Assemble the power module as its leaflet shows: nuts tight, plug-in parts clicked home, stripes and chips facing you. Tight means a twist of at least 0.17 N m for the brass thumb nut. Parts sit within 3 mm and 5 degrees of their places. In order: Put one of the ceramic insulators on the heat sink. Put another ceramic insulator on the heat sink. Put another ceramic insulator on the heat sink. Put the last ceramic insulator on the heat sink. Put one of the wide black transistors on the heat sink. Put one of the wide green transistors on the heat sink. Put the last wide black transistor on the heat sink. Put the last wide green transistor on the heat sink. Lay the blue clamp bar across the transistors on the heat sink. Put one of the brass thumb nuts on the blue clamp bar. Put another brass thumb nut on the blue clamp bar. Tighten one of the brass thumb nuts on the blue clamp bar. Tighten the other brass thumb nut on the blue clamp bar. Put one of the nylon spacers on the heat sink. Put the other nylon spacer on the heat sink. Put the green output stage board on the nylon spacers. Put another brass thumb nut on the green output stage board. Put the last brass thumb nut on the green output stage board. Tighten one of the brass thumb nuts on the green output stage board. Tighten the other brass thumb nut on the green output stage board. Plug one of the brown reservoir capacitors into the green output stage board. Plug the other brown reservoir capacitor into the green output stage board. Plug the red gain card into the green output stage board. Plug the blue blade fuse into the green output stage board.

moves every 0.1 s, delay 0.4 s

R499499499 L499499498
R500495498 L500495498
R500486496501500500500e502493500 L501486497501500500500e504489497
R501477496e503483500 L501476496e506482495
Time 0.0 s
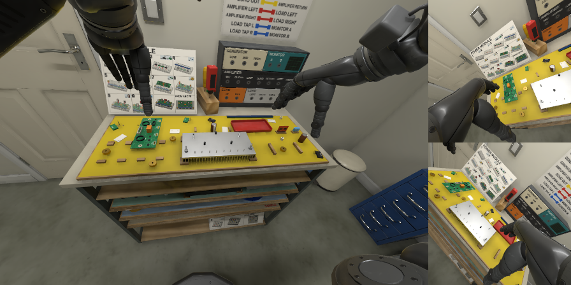C544 R552542322500600500459500591096t515488623i521606624m504606625r487607622l472604602e627517261 L468536322500600500541500409096t515512623i521394624m504394625r487393622l472396602e418527268 E475532

R501472496e502474499 L501470496e508479494
R500475498e501473498 L500475497e508483496
R498478500e500474499 L498480500e507485497
R498481501e501476499 L497483501e506487497
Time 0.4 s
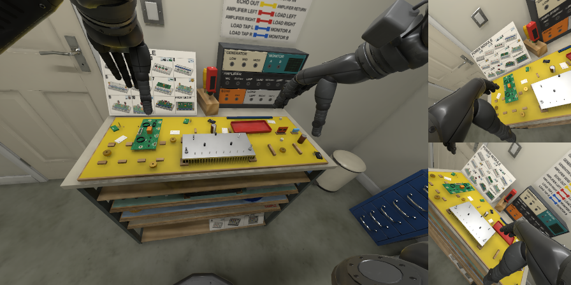C543 R552541323500600500459500591096t515488623i521606624m504606625r487607622l472604602e626519262 L468535323500600500541500409096t515512623i521394624m504394625r487393622l472396602e418528268 E475532

R498486501e502479500 L498487502e505488497
R498493501e502486502 L499494501e503493498
R499499501500500500500 L499500500500500500500
R499500500
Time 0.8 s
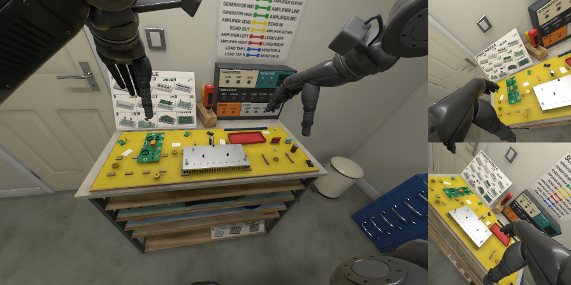C540 R549542329500600500458500591096t515488623i521606624m504606625r487607622l472604602e623519269 L464537329500600500542501409096t515512623i521394624m504394625r487393622l472396602e417532273 E475532

hold
R499497498500500500500 L499497499500500500500
hold
L500498498 B504495493
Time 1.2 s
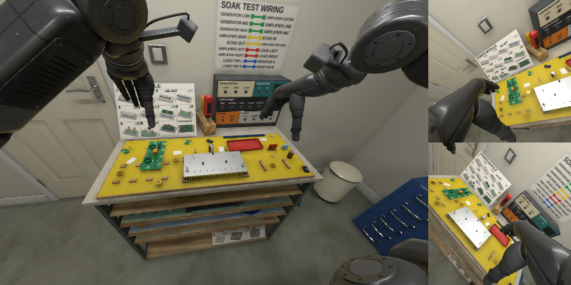C539 R547547334500600500458500591096t515488623i521606624m504606625r487607622l472604602e622519273 L462542334500600500542500409096t515512623i521394624m504394625r487393622l472396602e417536275 E475532

B514486480
R501500502 B524475465
B532465453
B537459446
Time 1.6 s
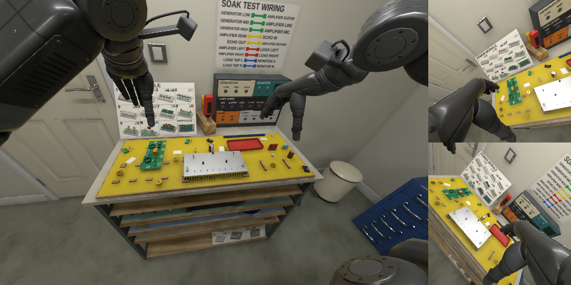C539 R547547333500600500458500591096t515488623i521606624m504606625r487607622l472604602e622519273 L462541334500600500542500409096t515512623i521394624m504394625r487393622l472396602e417536274 E475532

B538458444
B535461447
B529468456
B521478469
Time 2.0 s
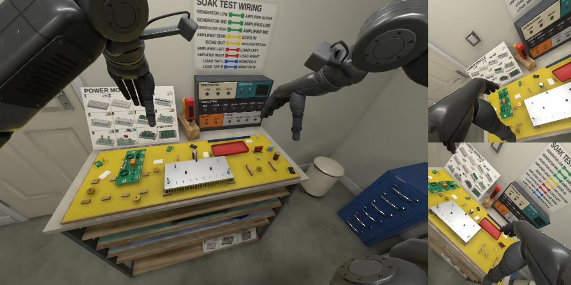C538 R547546334500600500458500591096t515488623i521606624m504606625r487607622l472604602e621519273 L463541334500600500542500409096t515512623i521394624m504394625r487393622l472396602e416536271 E475532

B510490485
hold
hold
hold
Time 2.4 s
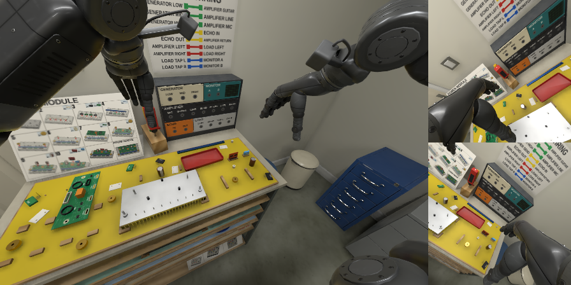C539 R547547333499600499458500591096t515488623i521606624m504606625r487607622l472604602e620519271 L462541333499600500542500409096t515512623i521394624m504394625r487393622l472396602e415535270 E475532

hold
hold
hold
hold
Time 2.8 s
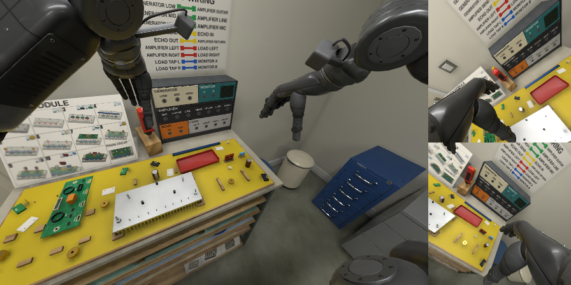C539 R546546333500600500458500591096t515488623i521606624m504606625r487607622l472604602e622518272 L462541333500600500542500409096t515512623i521394624m504394625r487393622l472396602e416536274 E475532

hold
hold
hold
E506503
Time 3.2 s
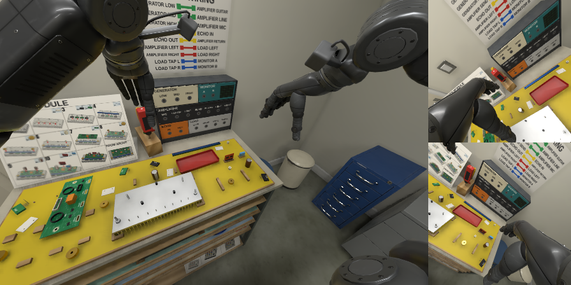C539 R547547334500600500458500591096t515488623i521606624m504606625r487607622l472604602e622519272 L462541333500600500542500409096t515512623i521394624m504394625r487393622l472396602e417535274 E475532

E526514
E556530
E581543
E587547
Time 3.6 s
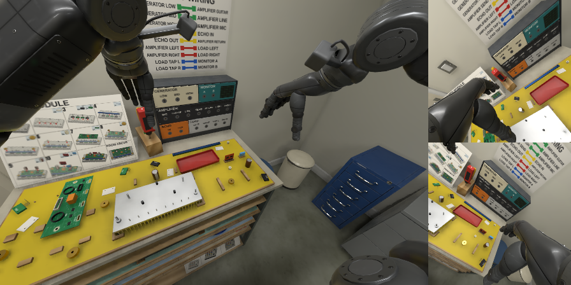C539 R547547333500600500458500591096t515488623i521606624m504606625r487607622l472604602e622519273 L462541334500600500542500409096t515512623i521394624m504394625r487393622l472396602e417536275 E475532

E571538
hold
hold
hold
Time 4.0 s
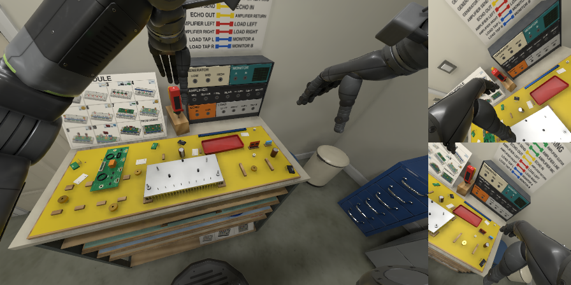C546 R570544322500600500480500598096t515488623i521606624m504606625r487607622l472604602e629516245 L488538341500600500520500402096t515512623i521394624m504394625r487393622l472396602e430533294 E489539

hold
hold
hold
hold
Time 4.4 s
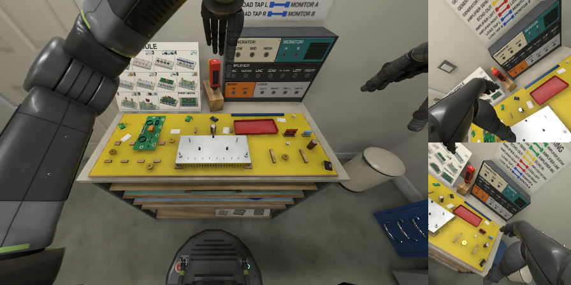C552 R586542308500600500499500600096t515488623i521606624m504606625r487607622l472604602e630514222 L509537343500600500501500400096t515512623i521394624m504394625r487393622l472396602e443531308 E500545

R499499499
R502501499500501501500
R507504500500502502500
R513509501501503503500
R516514502501503504500
R516520504500503505500
R513525507499503505500e513542510
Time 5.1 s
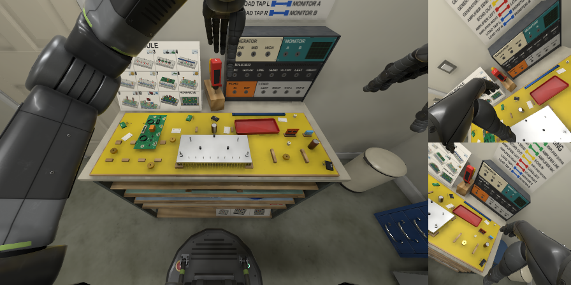C553 R587543308499600500501500600096t515488623i521606624m504606625r487607622l472604602e630515221 L510537343500600500500500400096t515512623i521394624m504394625r487393622l472396602e444531308 E500545

R507529510499502505500e511546518
R498532515499500504500e509549526
R488531519499497502500e504547533
R479529521499495501500e500542541
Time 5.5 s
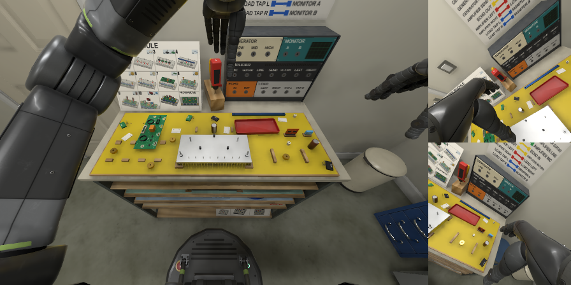C553 R594550310492600501505500600096t515488623i521606624m504606625r487607622l472604602e635527222 L510537343500600500500500400096t515512623i521394624m504394625r487393622l472396602e444531308 E500545

R471524523499493499500e495534545
R464518524500491497500e490525549
R461513522501491495500e488517546
R462508518502492494500e486509542
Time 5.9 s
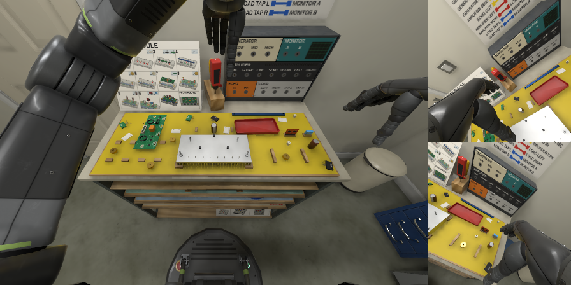C553 R592563316486599499503502600096t515488623i521606624m504606625r487607622l472604602e638547232 L510536343500600500500500400096t515512623i521394624m504394625r487393622l472396602e444531308 E500545

R466503514502493493500e486504537
R471501511502494494500e487502531
R478499507502495495500e491499521
R486499503502497497500
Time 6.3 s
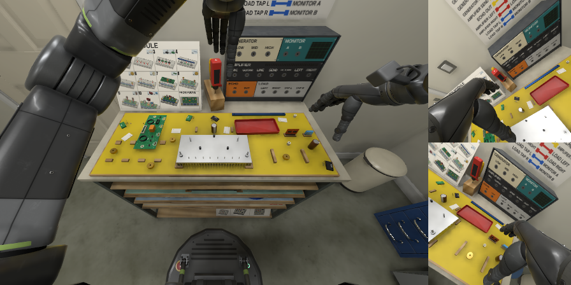C553 R578571326491600497491502600096t515488623i521606624m504606625r487607622l472604602e635559252 L510537343500600500500500400096t515512623i521394624m504394625r487393622l472396602e444531308 E500545

hold
hold
hold
hold
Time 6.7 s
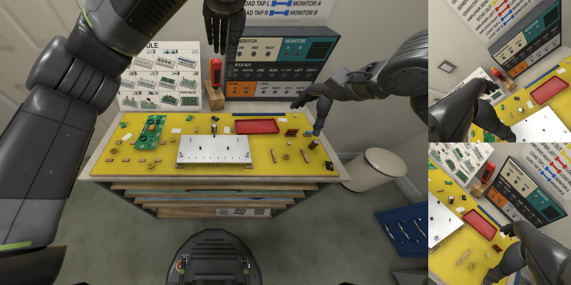C553 R567572331500600499483501599096t515488623i521606624m504606625r487607622l472604602e629560266 L510537343500600500500500400096t515512623i521394624m504394625r487393622l472396602e444531308 E500545

hold
R498498499
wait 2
R499498499
hold
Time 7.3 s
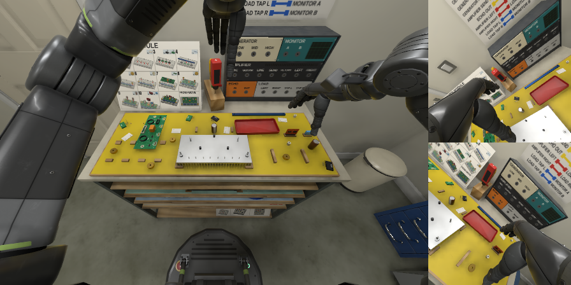C553 R567572331500600500483500599096t515488623i521606624m504606625r487607622l472604602e629559267 L510537343500600500500500400096t515512623i521394624m504394625r487393622l472396602e444531308 E500545

hold
Ri499500500m500496500
Ri497500500m500476497r500484501l500495502
Ri496500500m501449480r500456492l502471507
Ri495500500m502445456r502438465l506442491
Rm502466457r503453448l507442463
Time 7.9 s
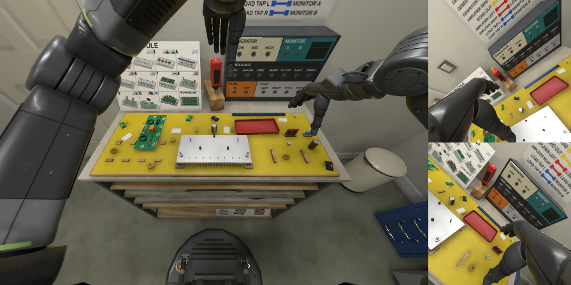C553 R567572331500600500483500599096t515488623i521606624m504606625r487607622l472604602e629559267 L510537343500600500500500400096t515512623i521394624m504394625r487393622l472396602e444531308 E500545

Rm501488474r502479458l505468455
Rm500497492l501493470
Rm500499495l500500490
Rr500500498l501500498
